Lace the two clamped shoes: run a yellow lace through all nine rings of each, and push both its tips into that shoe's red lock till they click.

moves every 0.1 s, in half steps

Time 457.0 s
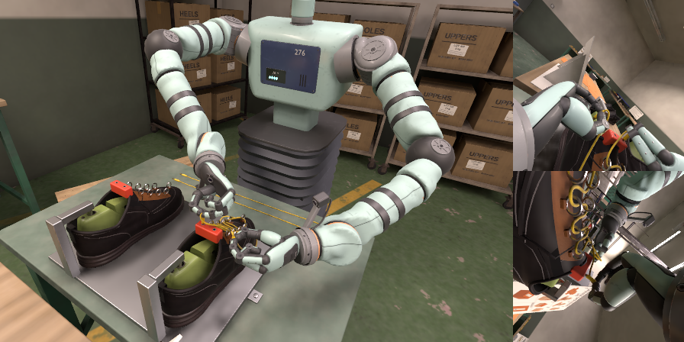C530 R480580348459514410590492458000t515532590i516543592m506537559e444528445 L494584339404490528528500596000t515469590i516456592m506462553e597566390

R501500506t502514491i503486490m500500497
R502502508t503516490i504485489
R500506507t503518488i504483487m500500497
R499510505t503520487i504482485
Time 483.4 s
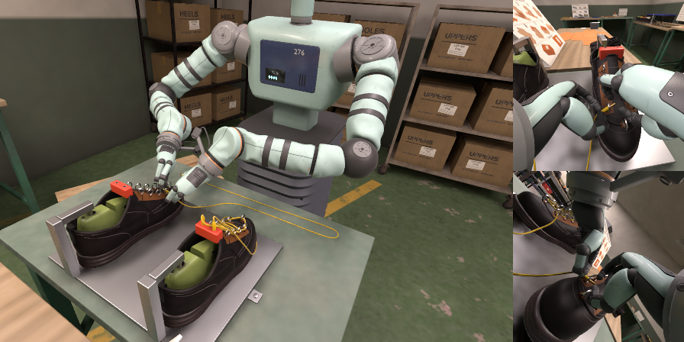C530 R447602397486582444516446417006t514526591i515553592m505536562e420576508 L453606396439575527529489595000t515469590i516456591m505462552e561572396

R502500499t500502500i500497500 L499494503
R502500499t500505500i501495500
Ri501495500
R503498501i501494500
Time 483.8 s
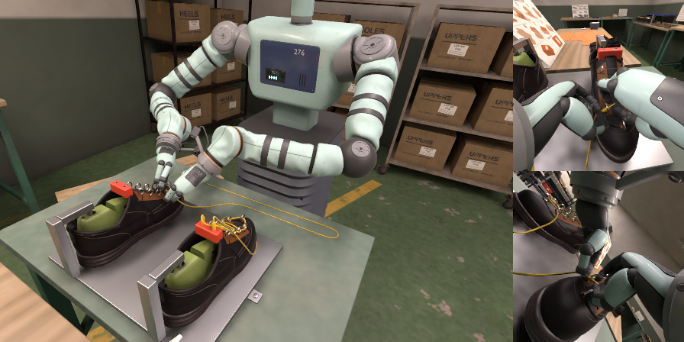C530 R447602396486582444516446417000t514530591i516549592m505536562e420576508 L452605396439575527529489595000t515469590i516456591m505462552e560572396

Rt500503500i500495500
Ri500495499
Rt500499499i500499499
Rt501502498i501497498
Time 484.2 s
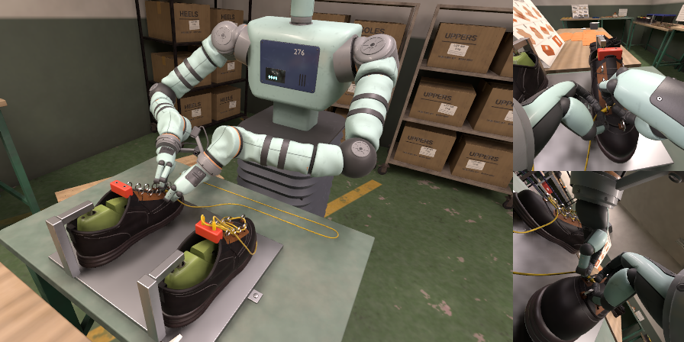C530 R447602396486582444516446417000t514531591i516545592m505536562e420576508 L452605396439575527529489595000t515469590i516456591m505462552e560572396

Rt501504497i501495497m500500497
Rt500503498i500497498
Rt500502499i500497499
Rm500500497
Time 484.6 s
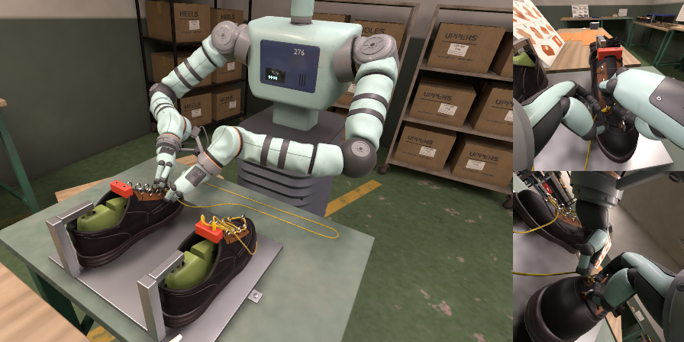C530 R447602396486582444516446417000t515532590i516544592m505536559e420576508 L452605396439575527529490595000t515469590i516456591m505462552e560572396

L501496502t501497498i501502498m500500502
R501496502 Lt500501500i499496500m500501503
Lt500504500i499492500m500501508
Rt500503499m500501499 Lt500505500i499492500m500500506
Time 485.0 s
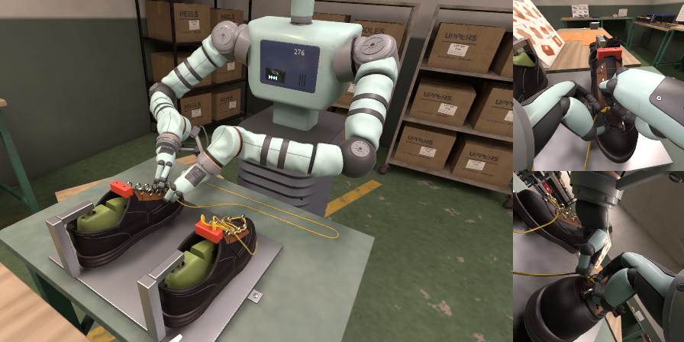C530 R447602396486582444516446417000t515532590i516544592m505536557e420576508 L452605396439575527529489595000t515470590i515452591m505463556e560572396

Lm500500506
R501496502500502500500 L503494501t500502500i500498500
R494492506498510504500 L510484497497500502500
R486486513495518507500 L516472495492502502500
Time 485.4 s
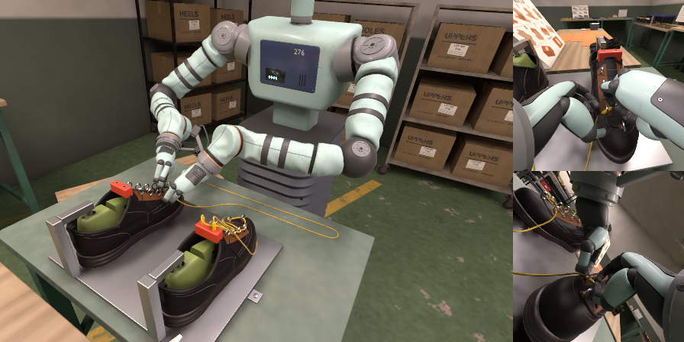C530 R446602397484581444514446417000t515532590i516544592m505537556e421578509 L453604396439574526529491595006t515474590i515447591m505463562e561572396

R481482516502522503500 L510472501484504505500
R478482518510524497500i501496498e499498498 L498474508477506509500
R475482517513522495500e492490493 L485478514474506511500
R478484513514518492500 L479482515473506509500
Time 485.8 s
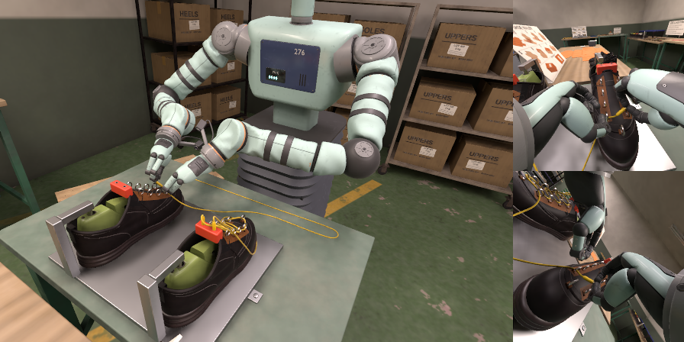C530 R442599400476584451501449414000t515532590i516543592m505537556e422579510 L453599396436575519533504594006t515474590i515447591m505463562e561572396

R488488507509510495500i500497498 L480486517475506508500e482502506
R498494504 L483488515477506509500e487500505
R501496502501502502500 L491492508e493500504
L500496504497500502500
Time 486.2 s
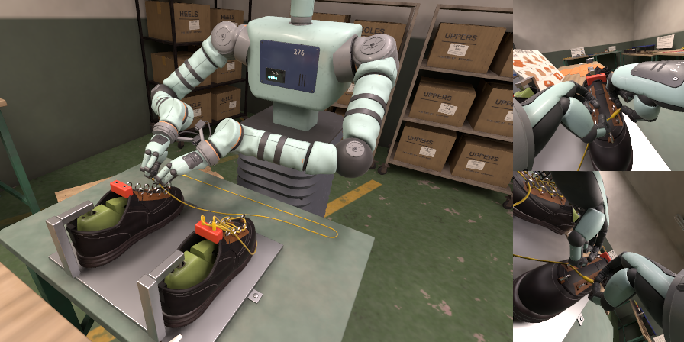C530 R439598402475587457493454411000t515532590i516543592m505537556e422578509 L448597399432573508536523590006t515474590i515447591m505463562e558572397

R504498500500500500500
R503498501
hold
hold
hold
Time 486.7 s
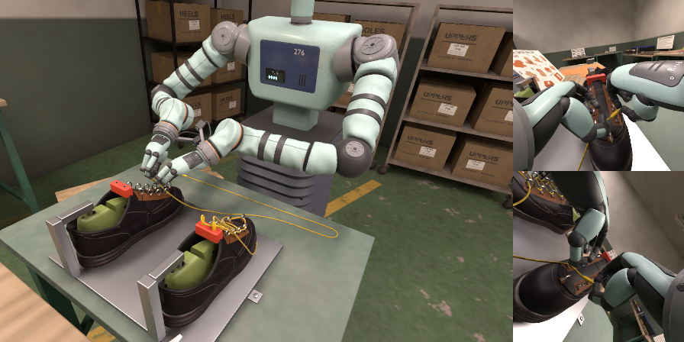C530 R439598402475587457493454411000t515532590i516543592m505537556e422578509 L448597399432573508535523591006t515474590i515447591m505463562e558573398

L490506506
L477514511
L478516510
L485512506
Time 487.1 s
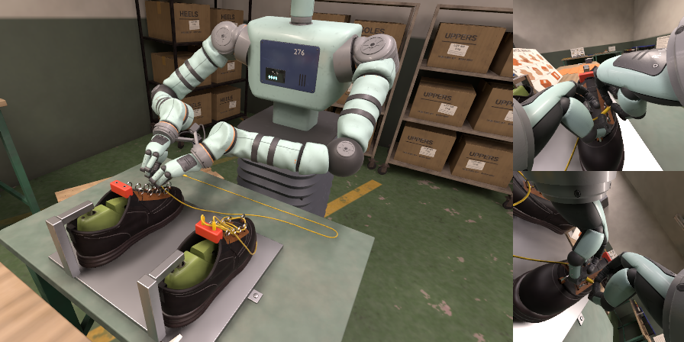C530 R439598402475587457493454411000t514532590i516543592m505537556e422578509 L444600400432573508535523591006t515474590i515447591m505463562e555574400

L495506503
Lt500497500i500502500
L503496501t500495500i500504500
L500496500i500504500
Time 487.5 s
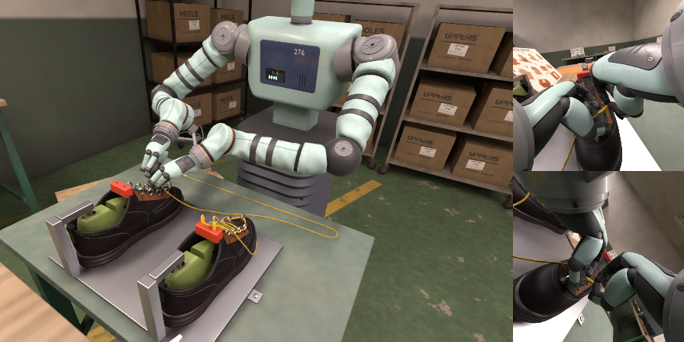C530 R439598402475587457493454411000t515532590i516543592m505537556e422578509 L443601401432573508535523591001t515471590i515450591m505463562e554574401

Lt500497500i500505500
L501496502t500502500i500505500
Lt500503500i500505500
Li500505500
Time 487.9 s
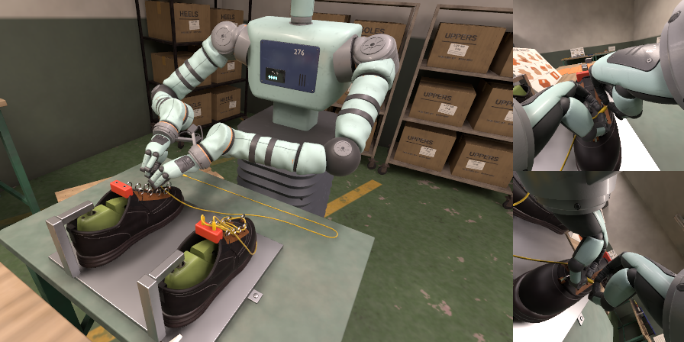C530 R439598402475587457493454411000t514532590i516543592m505537556e422578509 L442601401432573508535523591000t514471590i516454592m505463562e553574401

Lt501496498i501503498m500500499
Lt501490496i501506495m500500497
Lt502487494i502509493
Lt501488494i502510493m500500497
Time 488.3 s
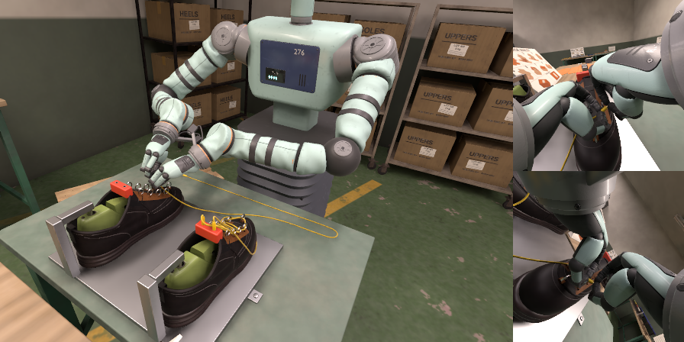C530 R439598402475587457493454411000t514532590i516543592m505537556e422578509 L443601401432573508535523591000t515469589i516456591m505463560e553574401

Li502510494m500500497
Rt500502499i500498499
Rt500501500i500499500 Lm500500497
R500496500t500499500i500501500 L501496502t502489494i502511493
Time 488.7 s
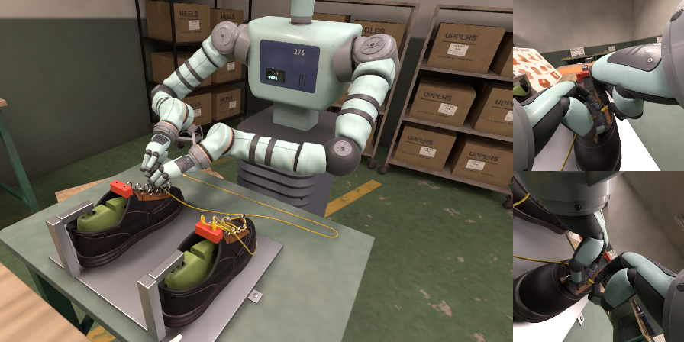C530 R439598402475587457493454411000t514531591i516543592m505537556e422578509 L442601401432573508535523591000t515468589i516456591m505463556e553574401

Rt500499500i500502500
Rt500498500i500503500 L505494501m500500498
Rt500497500i499503500 L521490500497498495500
R503496501t500494500i499507500m500500501 L538488494493496488500e517494485
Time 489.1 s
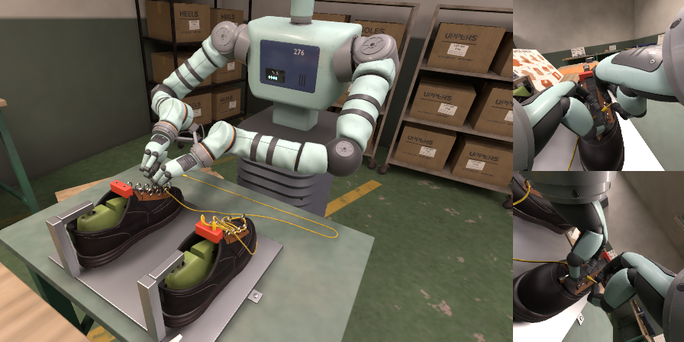C530 R439598402475587457493454411001t514528590i516546592m505537556e422578509 L445600400434575506535524591000t515468590i516456591m505463554e554574401

R506492506497498495500i499507500m500500502 L558490489487492482500t501488494m500499499e527494482
R509488508496498489500t500498500m500501503 L574496487486490476500
R512492512494498485500t500501500m500501503 L579506489485490474500
R514496515493496483500m500500502 L579512489484490472500e536512498
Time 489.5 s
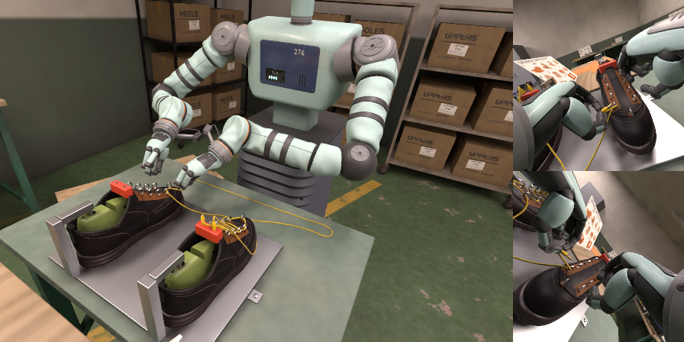C530 R441597404484587453491452413007t514526590i515553592m505538559e421578512 L461601397448585493533528590000t514468590i516456591m505462553e562575398

R512496516494496485500m500500502 L576514488484488472500e531510498
R511496515494496485500 L572516488485488474500e530512503
R512498516493496483500 L555512491489492481500e524512505
R512498516493496483500m500500501 L535508496493494488500e514508504
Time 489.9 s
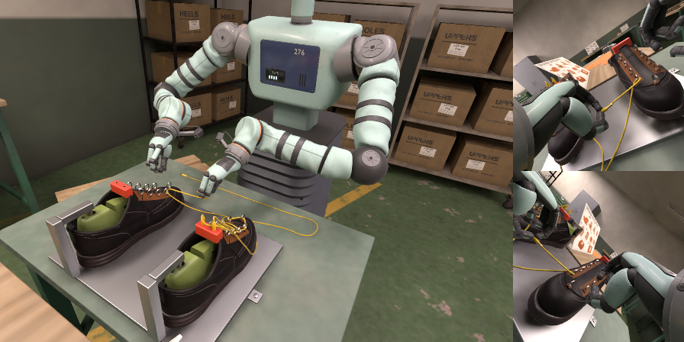C530 R443597407496586449487449415007t514526590i515553592m505538561e421578517 L475605395464591482532531590000t514468590i516456591m505462553e569577398

R510502510494496482500 L505504504496496493500
R508506507495496484500m500499501 L472498512
R506512503494496485500 L448496519
R507514500494496485500 L438496525e435496519
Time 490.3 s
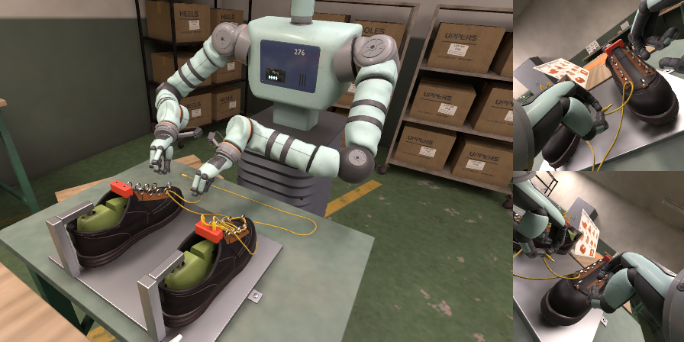C530 R445598408507584445484447417006t514526590i515553592m505537562e422579521 L469605397466592480532531590000t514468590i516456591m505462553e562579401

R507512500495496487500m500500501 L442494524500500500500e438490517
R505508501494496490500 L452494521
R505502501 L465496516
L478496510
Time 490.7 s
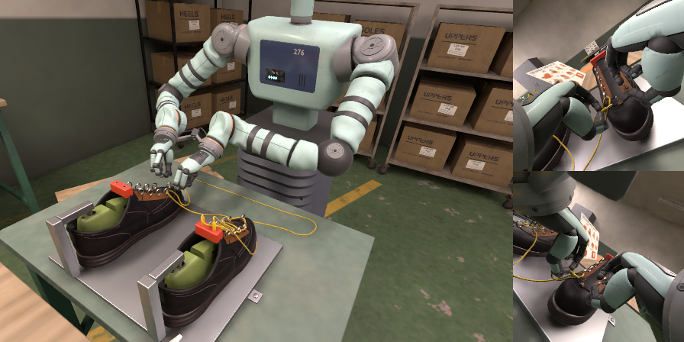C530 R446601408514581443482445418006t514526590i515553592m505537562e424580523 L457605401466592480532531590000t514468590i516456591m505462553e551577405

L491494505
L499496503
hold
hold
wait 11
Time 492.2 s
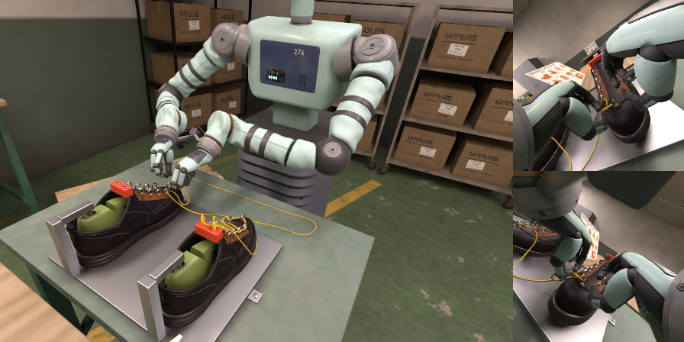C530 R446601408514581443482445418006t514526590i515553592m505537562e424580523 L456605402466592480532531590000t514468590i516456591m505462553e550577406

R503500498 L498498501501502502500
R506504494 L492498502499502503500
R507508492 L489498504
R507508492499502503500 L488496507
